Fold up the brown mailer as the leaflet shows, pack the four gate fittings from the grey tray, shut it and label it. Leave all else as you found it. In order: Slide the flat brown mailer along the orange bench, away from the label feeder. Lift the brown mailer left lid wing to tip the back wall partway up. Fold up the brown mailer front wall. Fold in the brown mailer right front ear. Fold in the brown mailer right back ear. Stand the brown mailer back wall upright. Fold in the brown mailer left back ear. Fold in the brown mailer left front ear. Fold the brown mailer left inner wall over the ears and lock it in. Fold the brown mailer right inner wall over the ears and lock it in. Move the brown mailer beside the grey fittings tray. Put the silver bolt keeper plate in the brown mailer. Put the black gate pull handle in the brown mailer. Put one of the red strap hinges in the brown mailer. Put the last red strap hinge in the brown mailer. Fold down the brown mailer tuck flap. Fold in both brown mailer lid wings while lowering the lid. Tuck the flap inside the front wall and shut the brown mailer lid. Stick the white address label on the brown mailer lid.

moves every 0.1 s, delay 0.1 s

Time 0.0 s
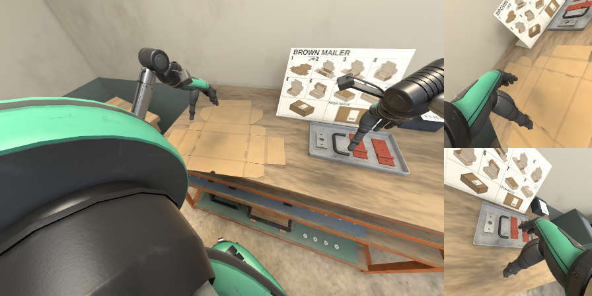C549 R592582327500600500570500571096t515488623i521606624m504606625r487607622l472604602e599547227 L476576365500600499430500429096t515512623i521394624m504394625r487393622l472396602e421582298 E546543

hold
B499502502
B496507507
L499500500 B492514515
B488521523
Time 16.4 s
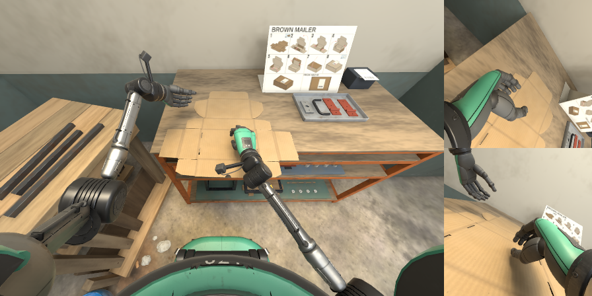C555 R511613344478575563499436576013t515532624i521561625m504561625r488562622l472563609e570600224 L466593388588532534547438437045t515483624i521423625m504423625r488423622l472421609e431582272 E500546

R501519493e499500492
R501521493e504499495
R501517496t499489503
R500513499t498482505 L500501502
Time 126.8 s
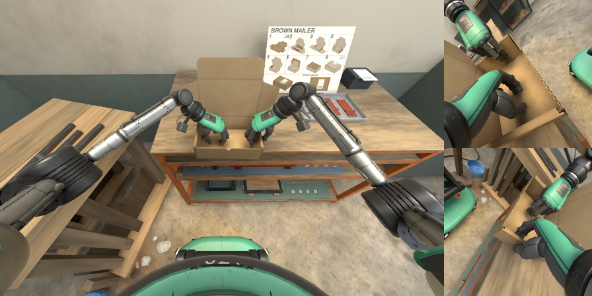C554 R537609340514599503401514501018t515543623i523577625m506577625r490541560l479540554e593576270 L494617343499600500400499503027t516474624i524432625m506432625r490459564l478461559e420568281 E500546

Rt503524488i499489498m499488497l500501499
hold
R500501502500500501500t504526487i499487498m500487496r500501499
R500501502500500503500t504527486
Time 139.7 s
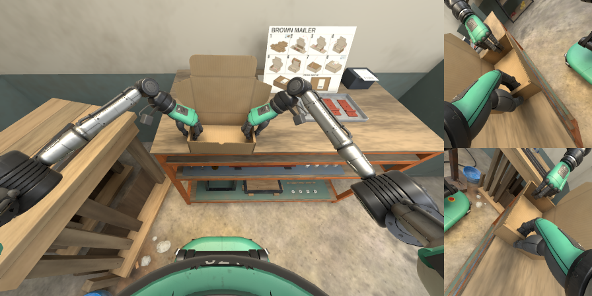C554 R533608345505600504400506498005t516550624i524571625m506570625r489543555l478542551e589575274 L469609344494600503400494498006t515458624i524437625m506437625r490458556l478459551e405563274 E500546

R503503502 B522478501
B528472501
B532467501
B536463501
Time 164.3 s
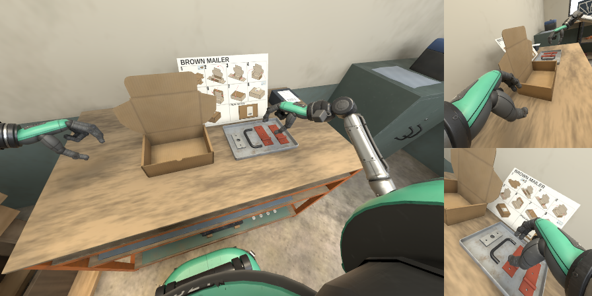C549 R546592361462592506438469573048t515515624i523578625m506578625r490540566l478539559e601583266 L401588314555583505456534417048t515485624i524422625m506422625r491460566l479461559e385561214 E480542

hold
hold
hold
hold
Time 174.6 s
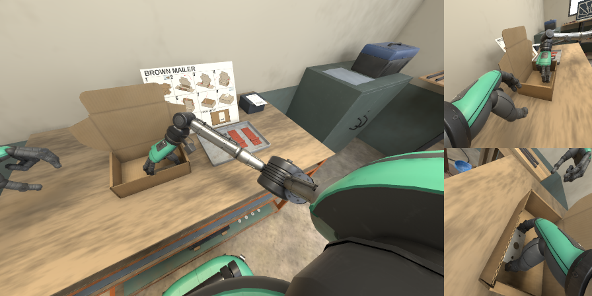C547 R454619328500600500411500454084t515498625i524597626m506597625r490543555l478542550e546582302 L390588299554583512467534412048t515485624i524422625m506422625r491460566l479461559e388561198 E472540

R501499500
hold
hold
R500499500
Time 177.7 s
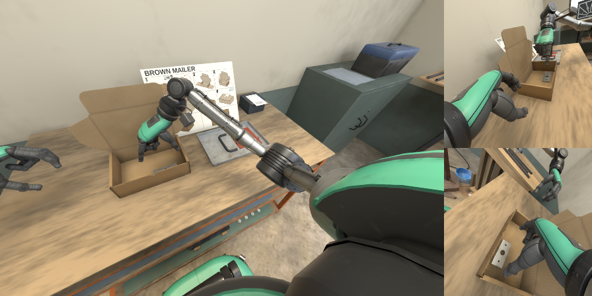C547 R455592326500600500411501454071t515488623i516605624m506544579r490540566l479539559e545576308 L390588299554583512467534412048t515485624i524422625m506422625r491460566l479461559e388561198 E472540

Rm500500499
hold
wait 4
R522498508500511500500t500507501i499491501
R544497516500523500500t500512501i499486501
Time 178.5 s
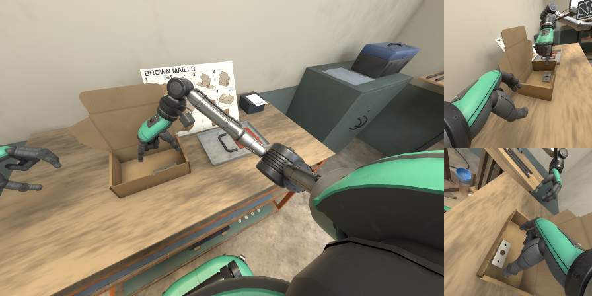C547 R455592326500600500411501454071t515488623i516605624m506543574r490540566l479539559e545576308 L390588299554583512467534412048t515485624i524422625m506422625r491460566l479461559e388561198 E472540

R560499522500531501500t500514500i499484496
R562503522500531501500t500512495i500486489
R561508524500531500500t500512489i501487484
R558510527500530499500t501512484i502489487
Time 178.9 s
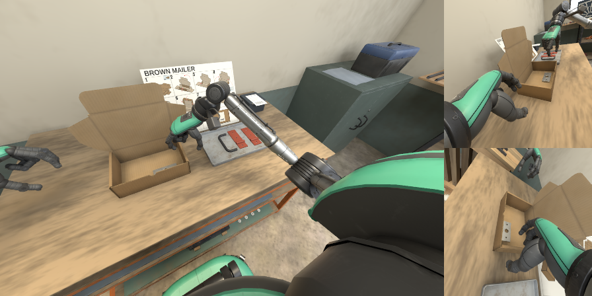C547 R478592335499600500400499494043t515505622i515584617m506543574r490540566l479539559e565579304 L390588299554583512467534412048t515485624i524422625m506422625r491460566l479461559e388561198 E472540

R554512531500530499500t501510487i502490493
R552513535500530499500t501511492i501492498
R549514540500530499500t500509497i500496500e526499482
R547515542500530500500t500502499i500496499
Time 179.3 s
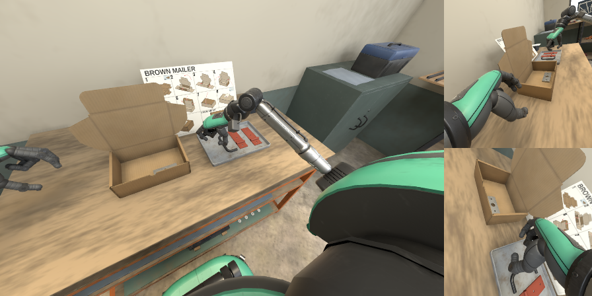C547 R500597348500600500406500535023t517519607i517571608m506543574r490540566l479539559e585578296 L390588299554583512468534412048t515485624i524422625m506422625r491460566l479461559e388561198 E472540

R545516543501531500500t500507498i501490497m500500498r500500498l500500498
R544518543501531499500t500501500i500499500m499500500r500500501l501500500
R543519540500531499500r500500501l500500501
R542522535500529499500t500499501m500500501l500500501
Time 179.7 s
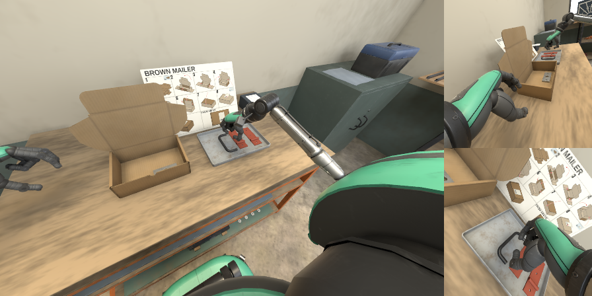C547 R518604366500600500429500571015t516525606i517566607m506543574r490540565l479539559e591578291 L390588299554583512468534412048t515485624i524422625m506422625r491460566l479461559e388562198 E472540

R534526525501523500500
R523529515501515500500
R510521506500508499500
R503508502500503499500
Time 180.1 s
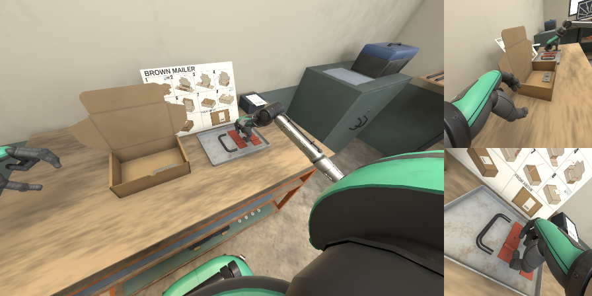C547 R530614375500600500452500588017t516524607i517569607m506543574r490540566l479539560e592580287 L390588299554583512467534412048t515485624i524422625m506422625r491460566l479461559e388562198 E472540

hold
hold
R500501499
R500503498500501500500
R500505498
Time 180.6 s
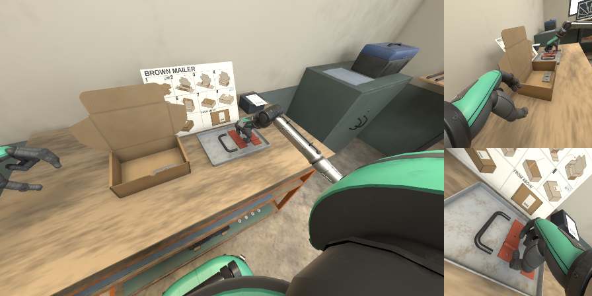C547 R530615375500600500453500588017t516524607i517569607m506543574r490540566l479539560e591581287 L390588299554583512467534412048t515485624i524422625m506422625r491460566l479461559e388561198 E472540

R500506497500501500500
R500506497500501500500
R500505497
R500505499500501500500
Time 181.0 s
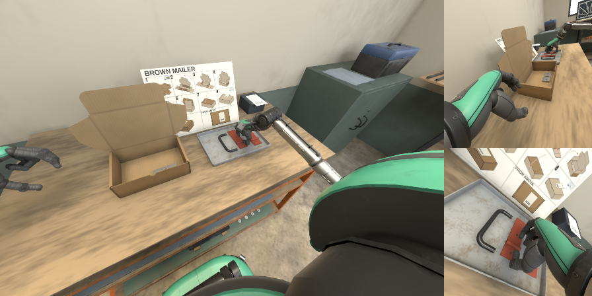C547 R530617374500600500455500589017t516524607i517569607m506543574r490540566l479539560e592581286 L390588299554583512467534412048t515485624i524422625m506422625r491460566l479461559e388561198 E472540

R500506499
R500506500
R501506500
R501506500
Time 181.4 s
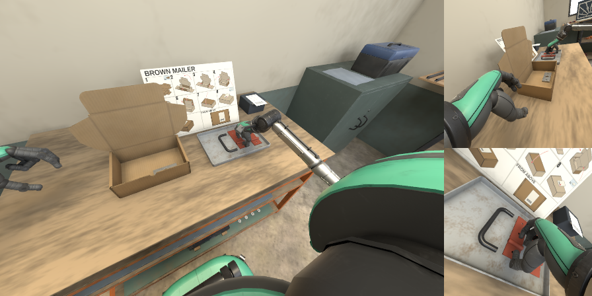C547 R530619374500600500455500590017t516524607i517569607m506543574r490540566l479539560e591582285 L390588299554583512467534412048t515485624i524422625m506422625r491460566l479461559e388561198 E472540

R500506499
R499506499
R500506500
R500506500
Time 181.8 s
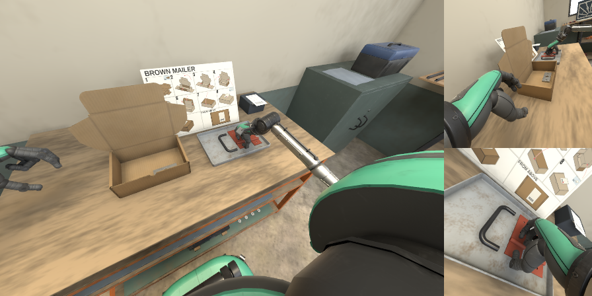C547 R530622374500600500455500589017t516524607i517569607m506543574r490540566l479539560e591583284 L390588299554583512467534412048t515485624i524422625m506422625r491460566l479461559e388561198 E472540

R501506500t501500500
R500499500
hold
Ri500500501
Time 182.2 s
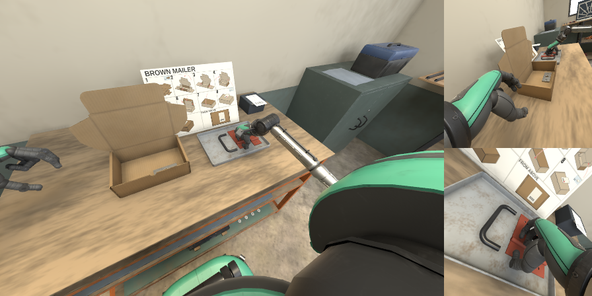C547 R530623374500600500455500589017t517524606i517569607m506543574r490540566l479539560e591583285 L390588300554583512467534412048t515485624i524422625m506422625r491460566l479461559e388562198 E472540

hold
hold
hold
R501502500
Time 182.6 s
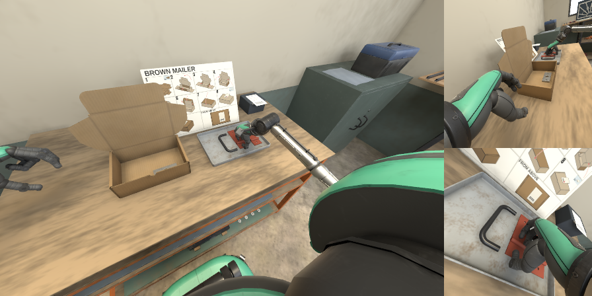C547 R530622374500600500455500589017t517524607i517569608m506543574r490540566l479539560e591583285 L390588300554583512467534412048t515485624i524422625m506422625r491460566l479461559e388562198 E472540

R501503500
hold
hold
Rt500505500i500496501
hold
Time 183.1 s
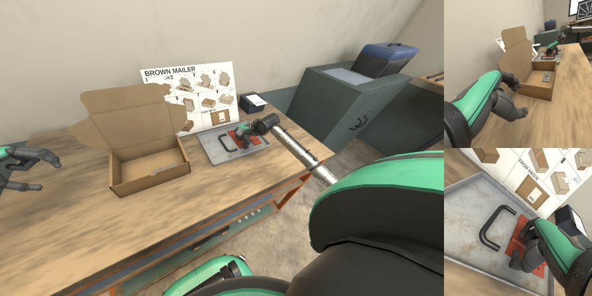C547 R530623374500600500455500589017t517524607i517569607m506543574r490540566l479539560e591583284 L390588300554583512468534412048t515485624i524422625m506422625r491460566l479461559e388562198 E472540

Ri500495501
Ri500495501
Rt500502500i500495500
Ri500495500
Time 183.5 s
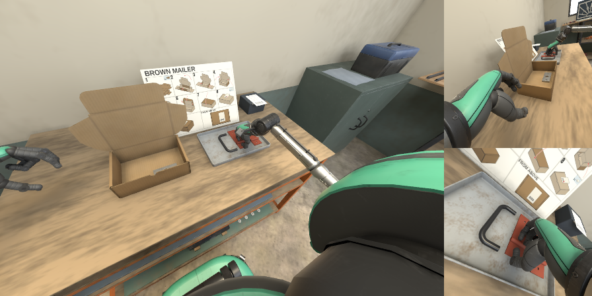C547 R530623374500600500455500590009t517529607i518563608m506543574r490540566l479539560e591583284 L390588300554583512468534412048t515485624i524422625m506422625r491460566l479461559e388562198 E472540

Rt500503500i500495501
Rt500503500i500501501
Rt500504500
Rt500504500
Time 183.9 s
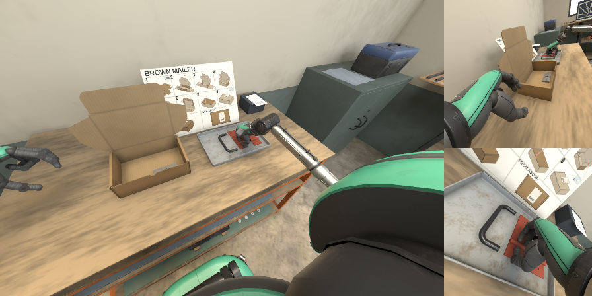C547 R530623374500600500455500590004t517532607i518559607m506543574r490540566l479539560e591583284 L390588300554583512467534412048t515485624i524422625m506422625r491460566l479461559e388562198 E472540

hold
Rt500503500
Rt500503500
hold
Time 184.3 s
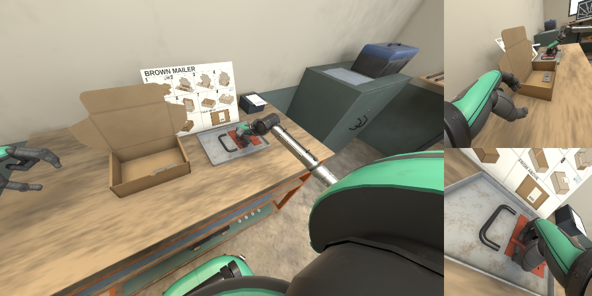C547 R530623374500600500455500590001t517536606i518561607m506543574r490540566l479539560e591583284 L390588300554583512467534412048t515485624i524422625m506422625r491460566l479461559e388562198 E472540

hold
Rt500501500
Rt500501500
Rt500502500
hold
Rt501497500i500499500
Rt501500498i501496499m500500499r500500499l500500499
Rm500500498r500500498l500500498
Rt500502498m500500497r500500497
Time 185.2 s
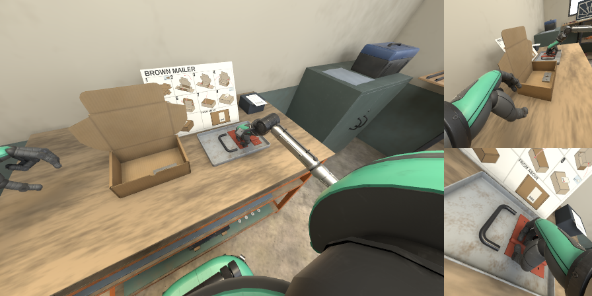C547 R530623374500600500455500590000t518537606i519560607m506543574r490540566l478539559e591583284 L390588299554583512468534412048t515485624i524422625m506422625r491460566l479461559e388562198 E472540

Rt500503498i500497499l501501498
Rt500504498i500497499m500500498r500500498
Rt500505498i500496499
Rm500500498r500501498l500500499
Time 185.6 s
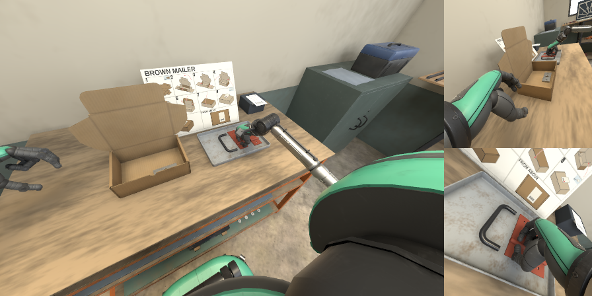C547 R530623374500600500455500590000t518537606i519560607m506543571r490540563l479540557e591583284 L390588300554583512467534412048t515485624i524422625m506422625r491460566l479461559e388562198 E472540

Rt501506497i501495498
R500498500t501507497l500500499
R500491500t501508496i501494497m500500499
R500478500
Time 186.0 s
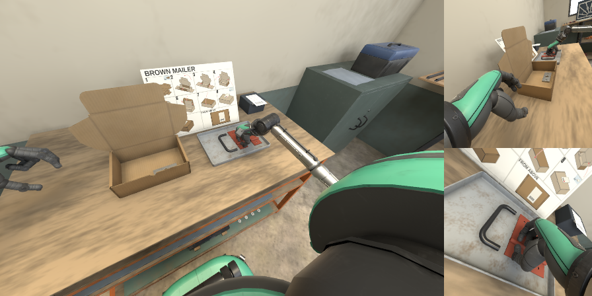C547 R530623374500600500455500590000t518537606i519560607m506543569r491541561l479540556e591583284 L390588299554583512467534412048t515485624i524422625m506422625r491460566l479461559e388561198 E472540

R500463500t501509495i501492496m500501499r499500499l500500499
R494456495500496500500
R484457487500490500500t501510495i502490495m500500499r500500498l500501499
R473465478500483500500t500506497i501494497m500500499l500501499
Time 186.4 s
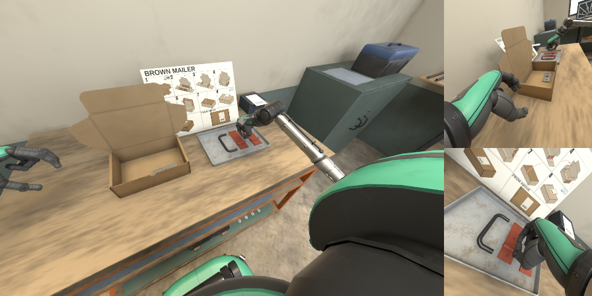C547 R529608373500600500453500588000t518543603i519555605m506544568r490541561l478540555e592580287 L390588299554583512467534412048t515485624i524422625m506422625r491460566l479461559e388562198 E472540

R466471473500478500500t499496503i499501503m500500506r500499506l501499505
R476482480500484500500t499500503i500498503m500500507
R489493491
Rt500502501i501496500l500500501
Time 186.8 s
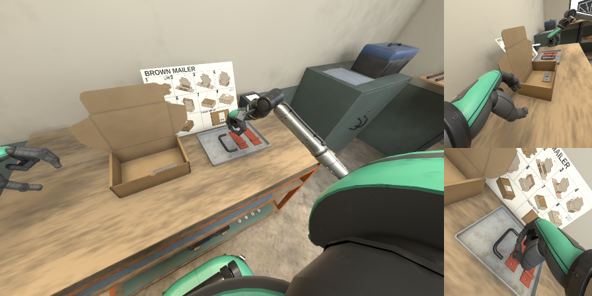C547 R519599364501600501434500575000t518541606i519555608m506544573r490540565l479539559e592577290 L390588299554583512468534412048t515485624i524422625m506422625r491460566l479461559e388562198 E472540

Rt501507496i501493496m500500499r500500499l500500499
Rt502513491i502487491m500500497r500500497l500500497
R499501500500497500500t502511493i502490493m500500498r500500498l501500498
R496504502500486500500t501503496i501497496
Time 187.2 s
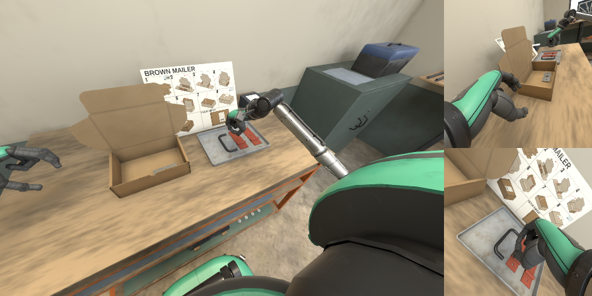C547 R519599364500600500434500575000t518542606i519553608m506544572r490540564l479539558e592577290 L390588299554583512467534412048t515485624i524422625m506422625r491460566l479461559e388561198 E472540

R494507505500476500500t500491501i499508499m500500502r500500502l500500501
R493509506500471500500t500485500i499514500l500500502
R492509506500470500500i498513501
R492509506500470500500
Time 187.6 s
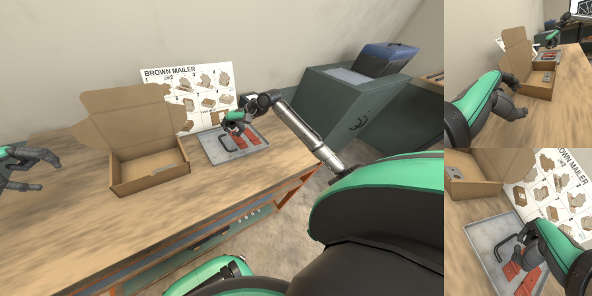C547 R516602366501600501413500550006t518533606i518563607m507544574r490540565l479539559e591576293 L390588299554583512467534412048t515485624i524422625m506422625r491460566l479461559e388561198 E472540

R492509506500470500500
R492510505500470500500
R492509505500470500500
R492509506499470500500
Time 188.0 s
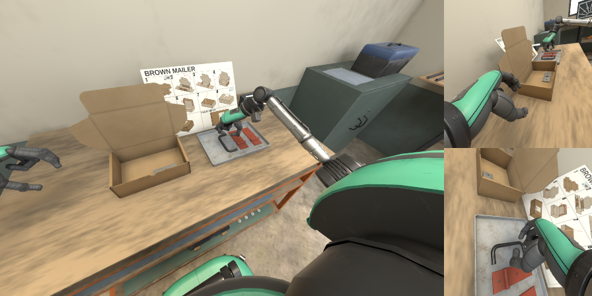C547 R513606368500600500401500510013t518528606i517567608m506544574r490540566l479539559e584575300 L390588299554583512467534412048t515485624i524422625m506422625r491460566l479461559e388561198 E472540

R492509506499470500500
R492509506500470500500
R493511505500472500500
R495517504500479500500
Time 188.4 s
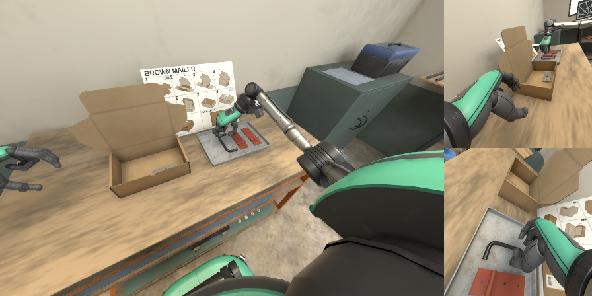C547 R509609370500600500405500469013t518527606i517567608m506544574r490540566l479539559e572571308 L390588299554583512467534412048t515485624i524422625m506422625r491460566l479461559e388561198 E472540

R497521502500486500500
R499515501
R500505500
hold
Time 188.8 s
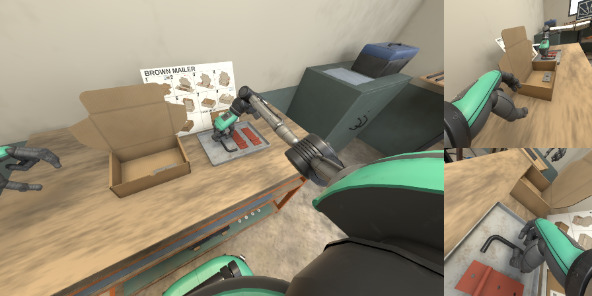C547 R508616371500600499411500454013t518527606i517567608m506544574r490540566l479539559e564569312 L390588299554583512467534412048t515485624i524422625m506422625r491460566l479461559e388561198 E472540

hold
hold
R500502500
R500504499500501500500
R500505498500502500500
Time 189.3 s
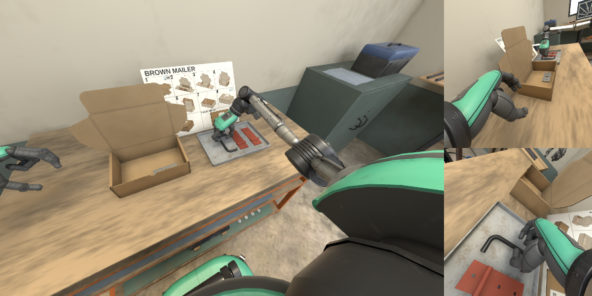C547 R508616371500600500411500454013t518527606i517567608m506544574r490540566l479539559e564569312 L390588299554583512467534412048t515485624i524422625m506422625r491460566l479461559e388561198 E472540

R500505498500503500500
R500506499
R500506499
R500506500501501500500
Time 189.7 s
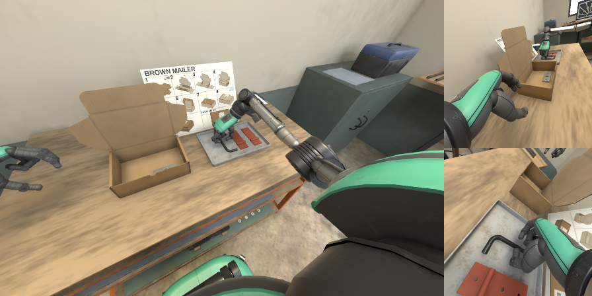C547 R508618370500600499410500456013t518527606i517567608m506544574r490540566l479539559e565571311 L390588299554583512467534412048t515485624i524422625m506422625r491460566l479461559e388562198 E472540

R500506500
R500506500
R500506499
R500506499
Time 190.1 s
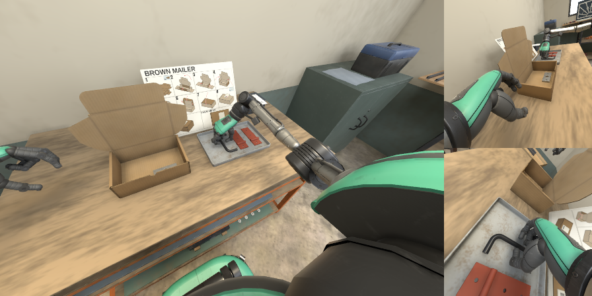C547 R508621370500600500410500457013t518527606i517567608m506544574r490540566l479539559e565572310 L390588299554583512467534412048t515485624i524422625m506422625r491460566l479461559e388561198 E472540

R500506500
R500506500
R500505500
R500506500
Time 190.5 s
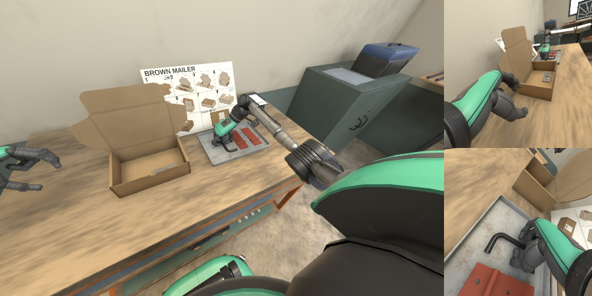C547 R508623370500600500410500457013t518527606i517567607m506544574r490540566l479539559e564572310 L390588299554583512467534412048t515485624i524422625m506422625r491460566l479461559e388561198 E472540

R500499500
R501499500t500499501
Ri500501502
Ri500500501
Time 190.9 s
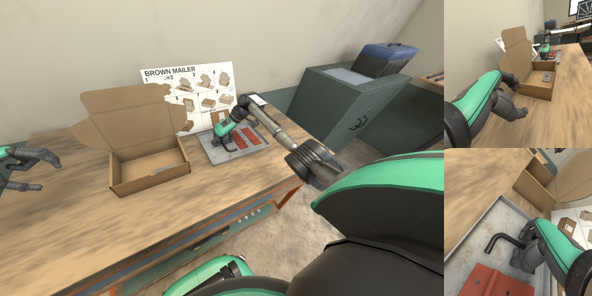C547 R508623370500600500410500457013t518527606i517567607m506544574r490540566l479539559e564572310 L390588299554583512468534412048t515485624i524422625m506422625r491460566l479461559e388562198 E472540

hold
hold
R500502500
R500503500
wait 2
Rt500505500i500495501
hold
